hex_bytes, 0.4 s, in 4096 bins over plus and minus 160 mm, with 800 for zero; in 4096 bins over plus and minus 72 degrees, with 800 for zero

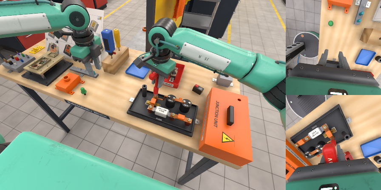R 59 410 406, 0 100 0, -73 0 68, 21. L -196 370 441, 0 100 -1, 39 0 92, 34. Base. Camera 540, 0 77 64, 100 0 0

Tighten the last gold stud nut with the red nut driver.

80C8097FB807807265FFF800800800800800800B0B800800800
